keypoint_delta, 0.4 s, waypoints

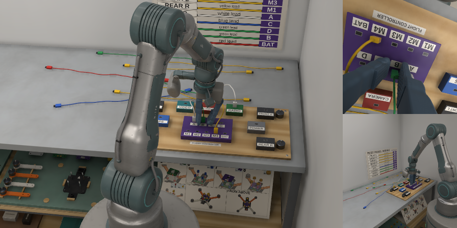R 67 1142 1300, -7 100 -1, -99 -7 12, 19. Base. Camera 1964, -2 65 76, 100 3 0

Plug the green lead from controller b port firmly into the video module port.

R494450509497499499497499499 B500500500
